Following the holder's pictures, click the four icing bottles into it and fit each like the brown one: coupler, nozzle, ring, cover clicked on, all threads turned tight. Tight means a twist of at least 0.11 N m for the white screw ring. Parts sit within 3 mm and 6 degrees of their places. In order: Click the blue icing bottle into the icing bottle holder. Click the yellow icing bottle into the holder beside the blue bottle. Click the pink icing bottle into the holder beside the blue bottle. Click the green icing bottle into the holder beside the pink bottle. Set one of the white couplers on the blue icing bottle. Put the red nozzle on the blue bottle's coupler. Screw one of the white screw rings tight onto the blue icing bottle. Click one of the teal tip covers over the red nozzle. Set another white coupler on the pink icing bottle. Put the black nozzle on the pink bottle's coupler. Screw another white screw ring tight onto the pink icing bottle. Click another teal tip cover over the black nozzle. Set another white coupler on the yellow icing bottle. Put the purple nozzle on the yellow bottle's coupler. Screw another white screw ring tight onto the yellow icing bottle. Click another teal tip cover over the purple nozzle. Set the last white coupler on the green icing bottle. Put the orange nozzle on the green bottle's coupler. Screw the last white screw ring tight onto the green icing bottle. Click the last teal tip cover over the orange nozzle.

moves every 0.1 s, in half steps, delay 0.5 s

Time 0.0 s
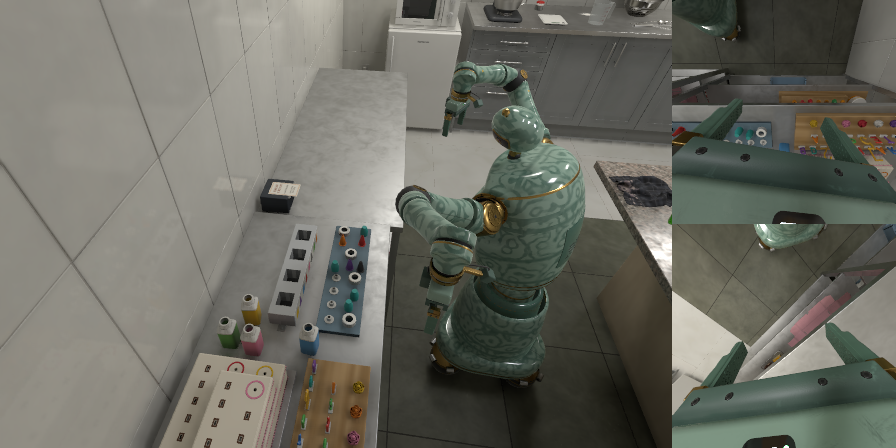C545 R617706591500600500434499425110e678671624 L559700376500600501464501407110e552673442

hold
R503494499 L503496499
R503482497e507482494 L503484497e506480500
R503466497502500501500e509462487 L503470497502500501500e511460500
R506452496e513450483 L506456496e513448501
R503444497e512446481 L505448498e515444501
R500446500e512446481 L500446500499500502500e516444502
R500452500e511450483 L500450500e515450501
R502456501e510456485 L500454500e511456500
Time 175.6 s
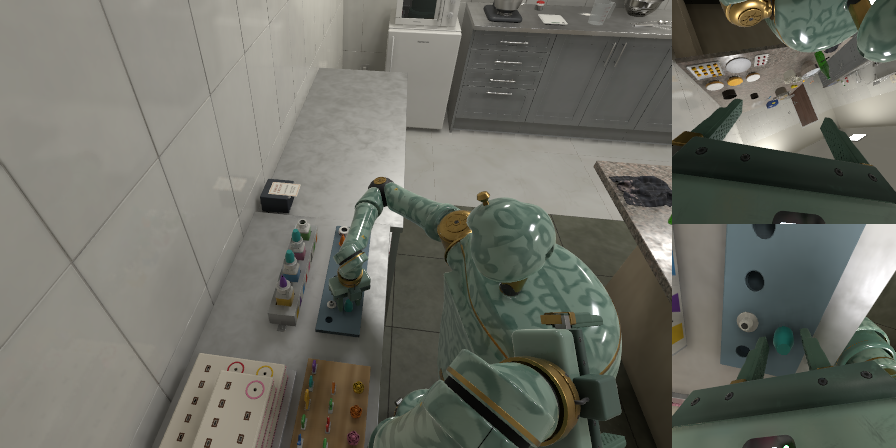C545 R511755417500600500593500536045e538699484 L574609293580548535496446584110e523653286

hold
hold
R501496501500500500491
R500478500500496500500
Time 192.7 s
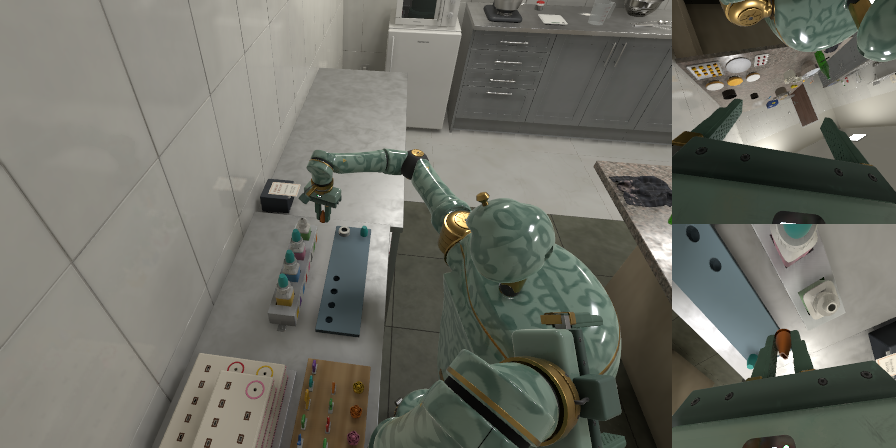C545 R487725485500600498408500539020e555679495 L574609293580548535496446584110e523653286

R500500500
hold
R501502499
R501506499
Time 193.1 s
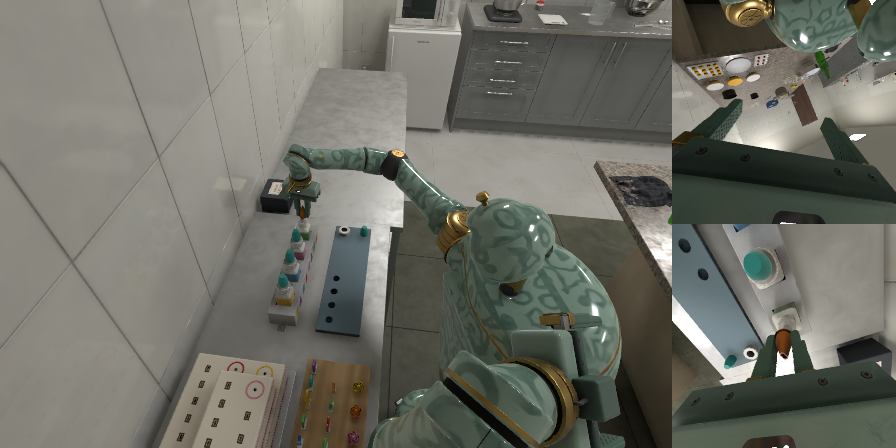C545 R474724485500600499404500528020e545678490 L574609293580548535496446584110e523653286

R503512500
R501518501
R500522500
R500518500
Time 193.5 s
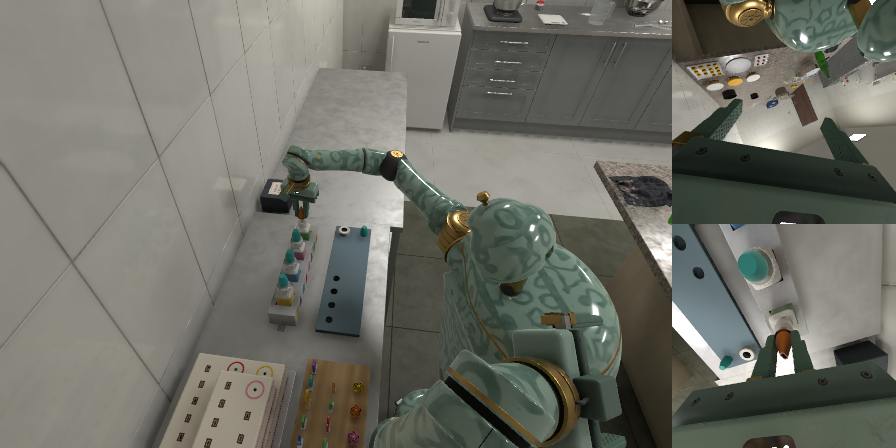C545 R474724485499600499404500528020e545678490 L574609293580548535496446584110e523653286

R501510499
hold
hold
hold
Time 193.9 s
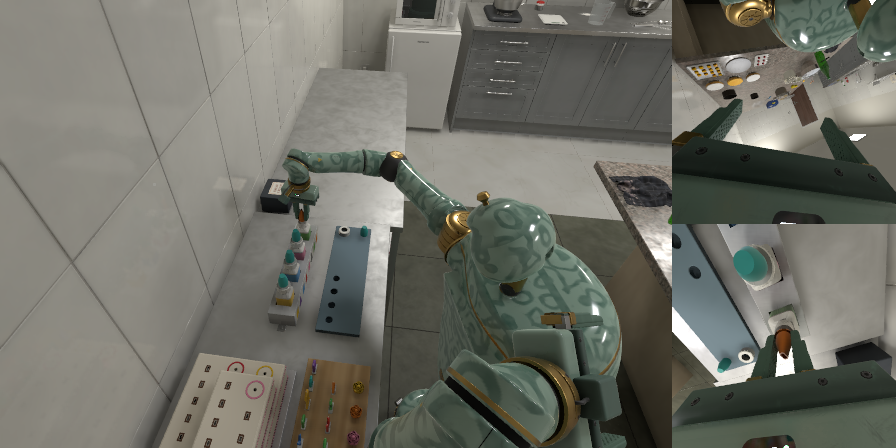C545 R474727485499600499404500528020e545679491 L574609293580548535496446584110e523653286

R501500501500500500516
hold
hold
hold
R501488499
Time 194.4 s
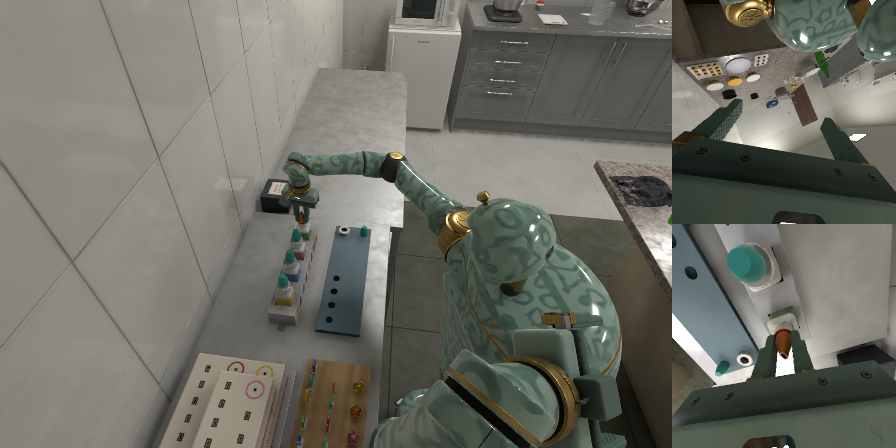C545 R474729485499600499404500528020e546680491 L574609293580548535496446584110e523653286

R501468499
R501438499500498500500
R504412501
R525426509500492500520
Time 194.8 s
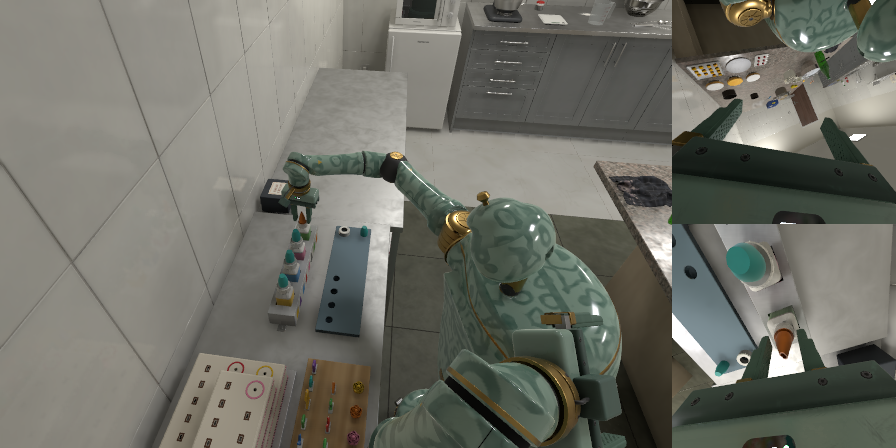C545 R474730485499600499404500528036e546680491 L574609293580548535496446584110e523653286

R562476520500484500500
R586524530500480500500
R590552532500480500500
R585568529500478500500
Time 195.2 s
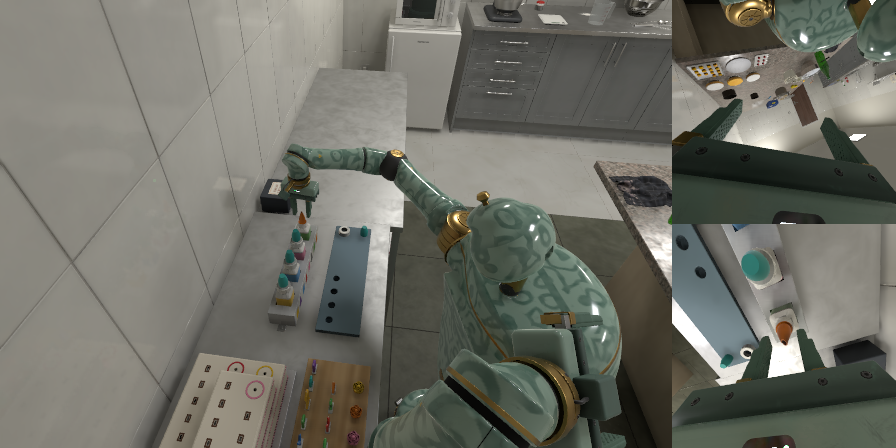C545 R474718485499600499404500527036e545676490 L574609293580548535496446584110e523653286

R579574526500478497500
R572578525500480497500
R566580522500480500500
R552570516500480500500
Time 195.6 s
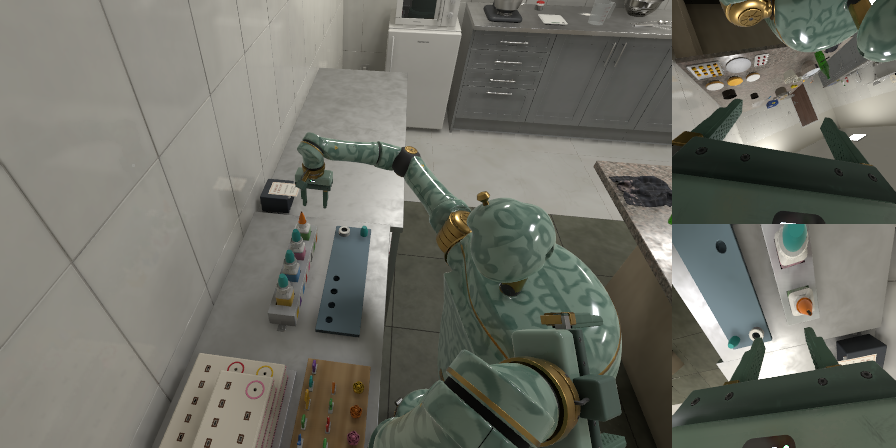C545 R487717490499600499401499516056e555677495 L574609293580548535496446584110e523653286

R532552510500482500500e533512502
R516530504500488500500e516510502
R504512501
hold
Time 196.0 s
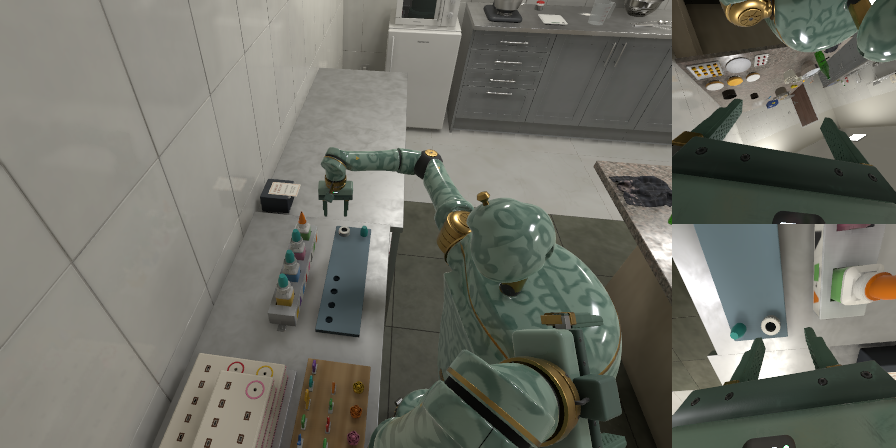C545 R505736496499600500400499498056e577684499 L574609293580548535496446584110e523653286

hold
hold
R500524500
R503546500
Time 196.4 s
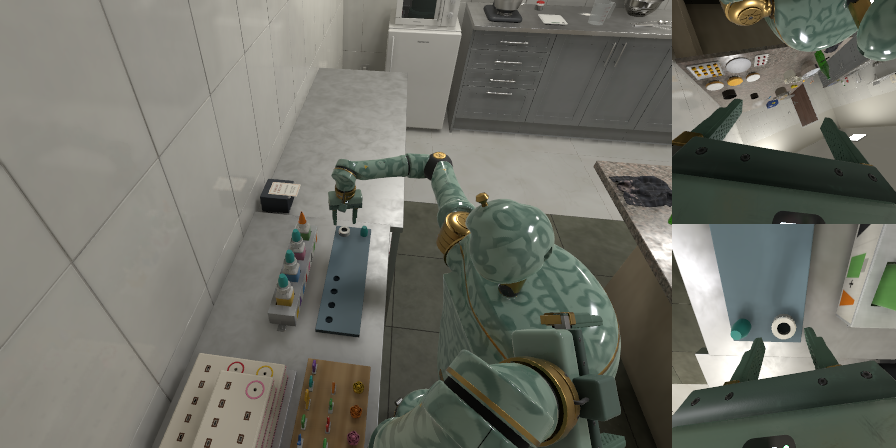C545 R509744497499600500401499489056e582686499 L574609293580548535496446584110e523653286

R501552501
R500544500
R500528500
R501512499
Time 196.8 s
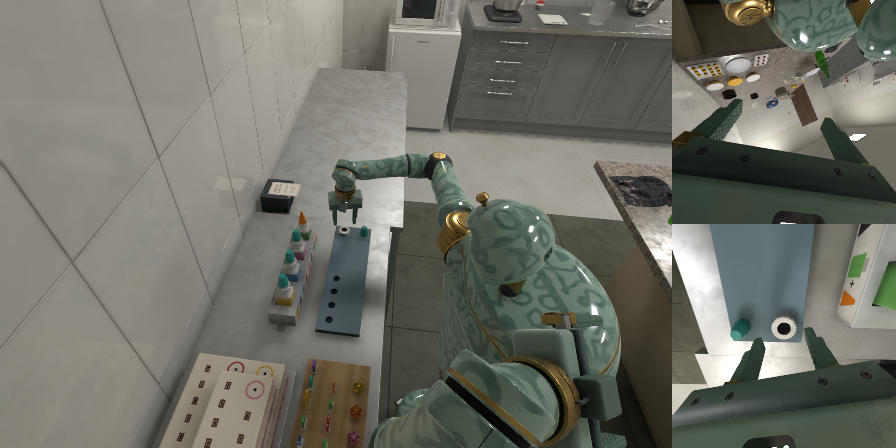C545 R509746497499600500401499489056e581686499 L574609293580548535496446584110e523653286

hold
hold
R500500500500500500477
hold
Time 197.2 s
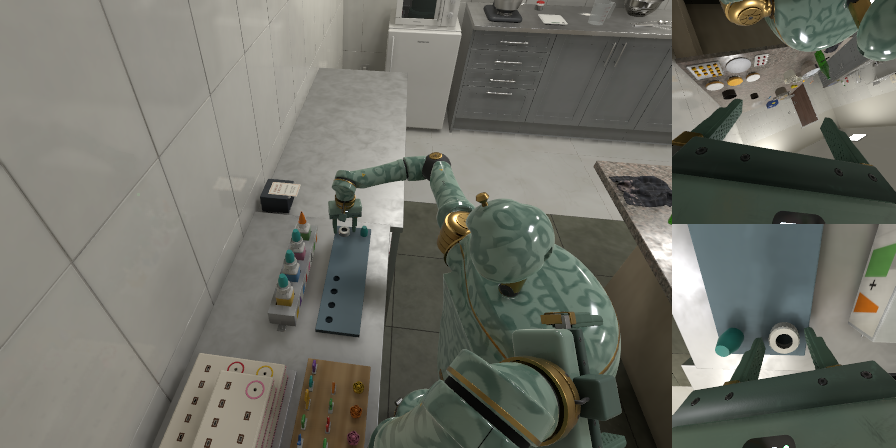C545 R509756498499600500401499489056e580686499 L574609293580548535496446584110e523653286

hold
hold
R500496500
R500480500500496500500
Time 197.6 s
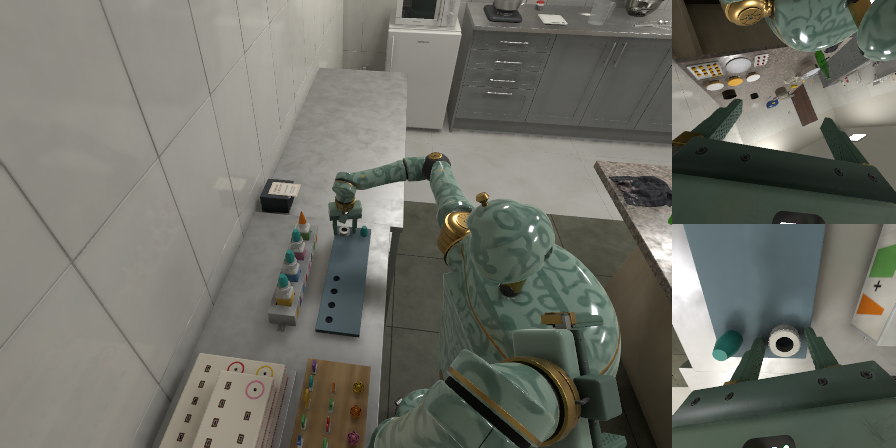C545 R510756497499600500401499489056e580686499 L574609293580548535496446584110e523653286

R496458499500494500500
R484434493500490500500
R472416488500486500500
R458410486500482500500
R451414484499482499500
